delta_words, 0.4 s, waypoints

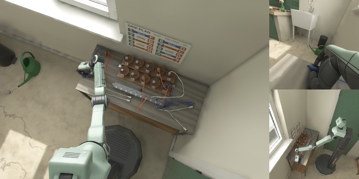R -421 1522 503, -14 93 -35, -93 0 36, 12, tips 23 34 128, 24 78 130, 8 52 89, -13 48 80. Base. Camera 1519, 0 97 24, 100 0 0

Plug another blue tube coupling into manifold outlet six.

R down 4 near 1 tipaway 0 close 8t499504501i500492500m501500500r500500500 B500500500
